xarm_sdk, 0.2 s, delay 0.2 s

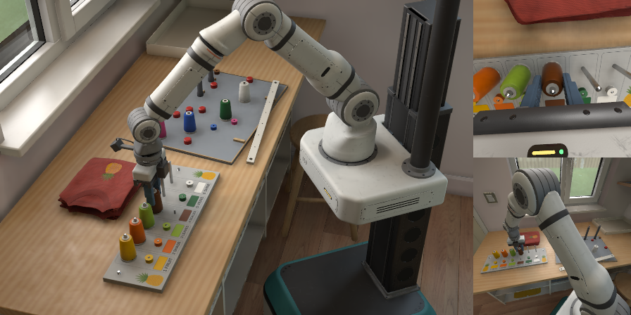R 623 14 66, -1 -1 -100, -56 -83 1, 32. Base. Camera 820 1350 1176, -24 -76 -60, -95 32 -2
arm.set_servo_cartesian([623.3, 13.8, 65.5, 179.3, 0.0, -34.3])
arm.set_gripper_position(251)
base.move(0.0, 0.0, 0.0)

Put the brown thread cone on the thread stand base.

arm.set_servo_cartesian([623.5, 13.7, 65.5, 179.3, 0.1, -34.3])
arm.set_gripper_position(351)
